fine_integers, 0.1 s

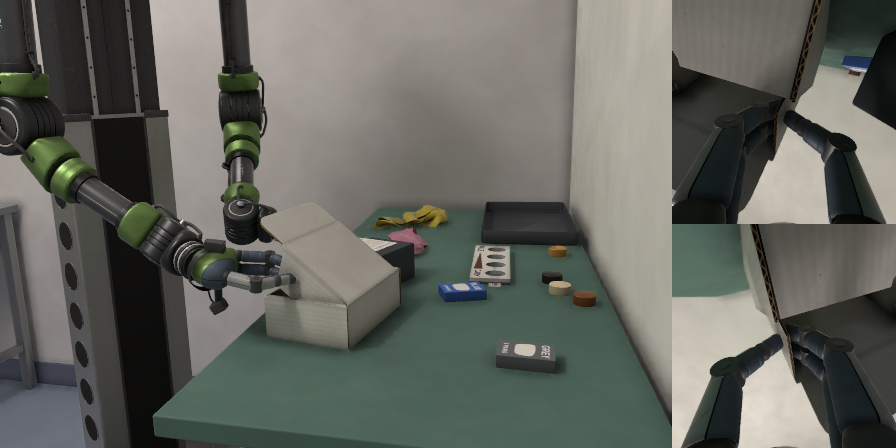R 518 -44 104, 80 58 -12, -57 81 13, 0, tips 0 -8 144, 12 5 145, -12 8 146. L 462 145 102, 99 -6 -12, 4 99 -13, 0, tips 0 7 144, 12 -7 146, -12 -8 147. Base. Camera 1206 -639 374, -68 70 -20, 72 69 -4
51846,-4359,10412,-4257,16709,5656,0,0,-833,14372,1152,539,14501,-1151,763,14644,46216,14504,10218,-601,16913,-1398,0,0,716,14379,1152,-696,14642,-1151,-774,14658,0,0,0

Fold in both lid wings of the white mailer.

52374,-4237,11776,-4239,17598,5623,0,0,115,13973,1151,-579,13995,-1152,-444,14052,46746,14696,11759,-822,17747,-1567,0,0,-385,13878,1152,457,14088,-1152,437,14093,-18,-15,-1
